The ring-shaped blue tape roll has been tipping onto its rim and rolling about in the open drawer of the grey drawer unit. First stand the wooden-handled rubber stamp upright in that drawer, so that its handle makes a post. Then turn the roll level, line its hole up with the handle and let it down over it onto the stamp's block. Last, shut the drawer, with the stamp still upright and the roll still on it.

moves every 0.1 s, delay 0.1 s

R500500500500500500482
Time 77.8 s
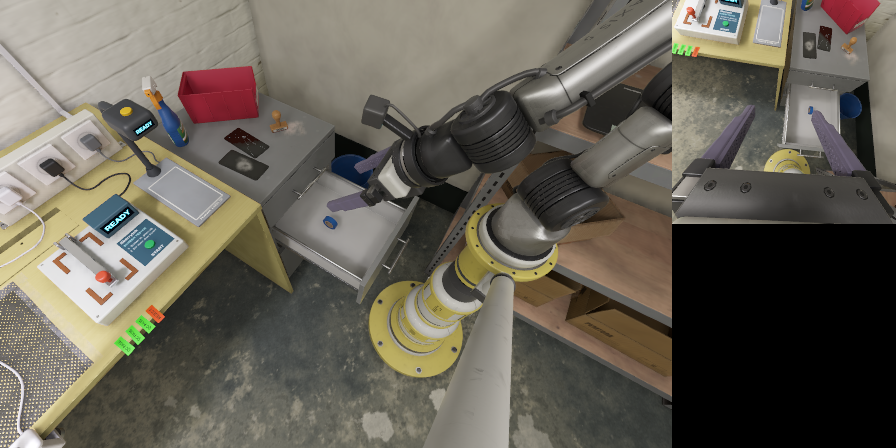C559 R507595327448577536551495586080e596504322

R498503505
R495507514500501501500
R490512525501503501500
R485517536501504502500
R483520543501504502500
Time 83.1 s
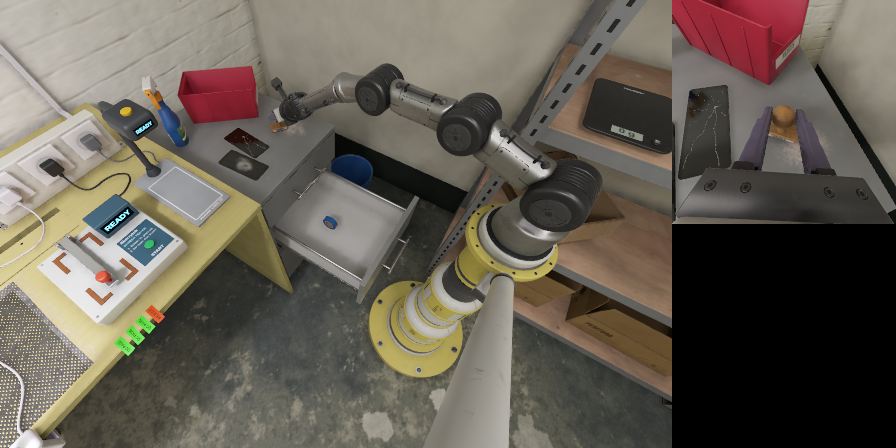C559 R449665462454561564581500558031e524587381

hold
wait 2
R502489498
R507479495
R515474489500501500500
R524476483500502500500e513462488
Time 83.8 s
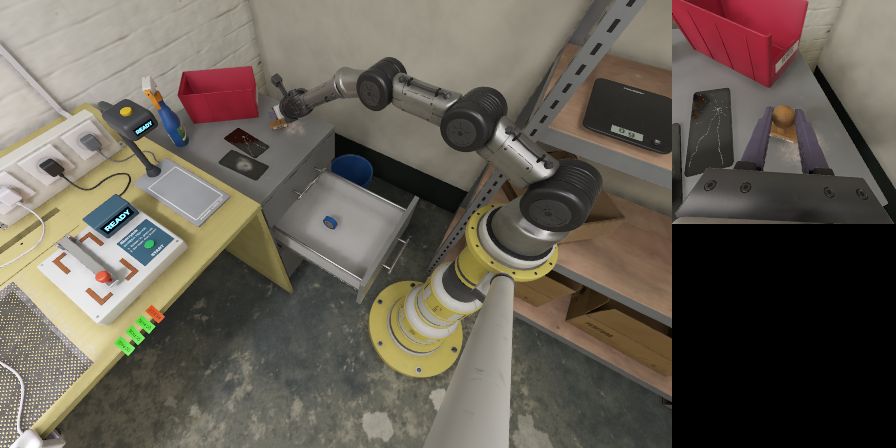C559 R450660461454561564581500558030e525582380

R530480479500503500500e516462485
R537490474500504500500e520470482
R541497471500505500500e523478478
R544500469499505499500
R545501469499505499500
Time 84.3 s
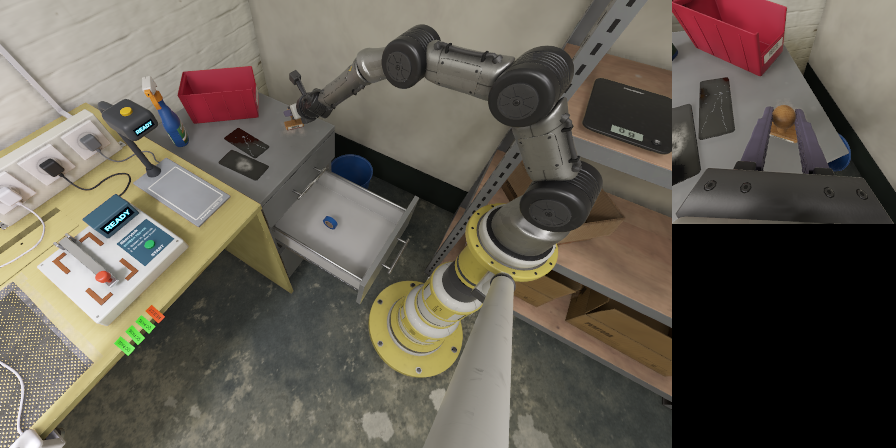C559 R468652448457561567585500553030e536565371

R546503469500505500500
R545508469500506500500
R544515470500507499500
R541524473500507499500
R534534477500507500500
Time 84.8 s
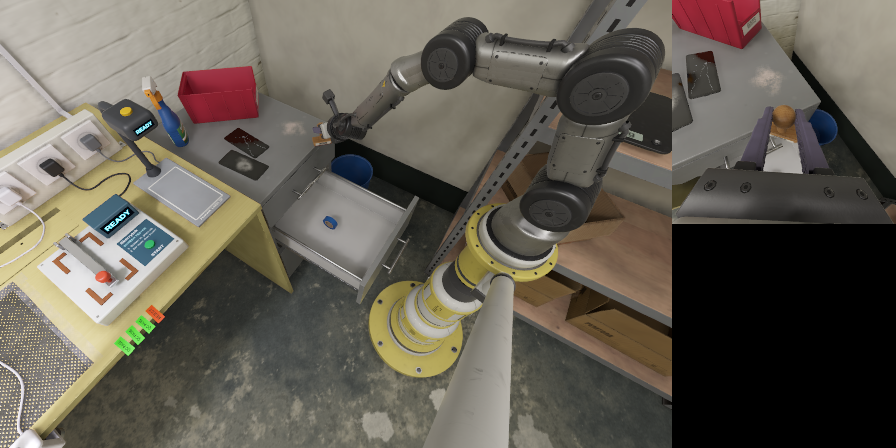C559 R492655432465561571590500544030e548558359

R526543483500506500500
R518550489500506500500
R510553494500506500500
R504554497500505500500
R501554500500505500500
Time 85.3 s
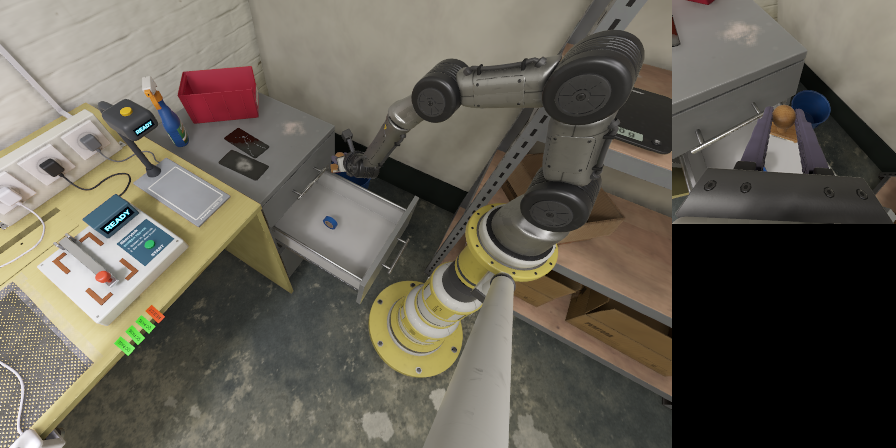C559 R505679423474561575594500533030e545574358

R499554501500505500500
R499555501500504500500
R500555501500504500500
R500555500499504500500
R499554500499504500500
